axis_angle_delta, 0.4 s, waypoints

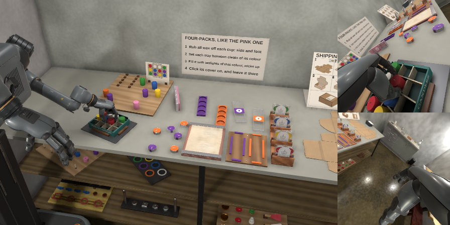R 494 -341 1317, 0 0 -100, 100 0 0, 96, tips 17 -13 122, 29 106 123, 6 107 125, -18 107 121. L 341 391 858, 11 5 -99, -83 -55 -12, 17, tips 16 -23 123, 25 -67 125, 6 -45 63, -14 -42 56. Base. Camera 935 -900 1883, -17 79 -58, 98 19 -3

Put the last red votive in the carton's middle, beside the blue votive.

right position: 0.0 0.1 0.0
left position: 0.0 0.0 -0.2; rotation: 0.65 -0.75 0.06 0.1; gripper: 1.9; thumb: 0.0 0.1 0.0; index: 0.0 -0.1 0.0; middle: 0.0 0.0 0.0; ring: 0.0 0.0 0.0
base: 0.0 0.0 0.0
